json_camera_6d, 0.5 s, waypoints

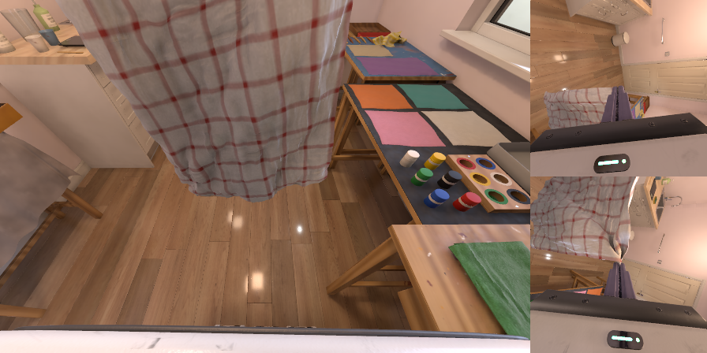R 97 -301 128, -30 -22 93, -17 -94 -28, 2. L -263 -304 130, 1 -27 96, 0 -96 -27, 2. Base. Camera 1303, 0 -63 -77
{"right": {"position": [0.097, -0.301, 0.128], "rotation": [-0.939, 0.245, -0.243, -0.173, -0.944, -0.282], "gripper": 0.002}, "left": {"position": [-0.263, -0.304, 0.130], "rotation": [-1.000, -0.006, 0.004, 0.004, -0.964, -0.268], "gripper": 0.002}, "base": [0.000, 0.000, 0.000]}

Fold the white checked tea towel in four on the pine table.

{"right": {"position": [0.098, -0.300, 0.126], "rotation": [-0.941, 0.239, -0.238, -0.168, -0.945, -0.282], "gripper": 0.000}, "left": {"position": [-0.262, -0.304, 0.129], "rotation": [-1.000, -0.012, 0.009, 0.009, -0.964, -0.267], "gripper": 0.005}, "base": [-0.023, 0.002, -0.114]}
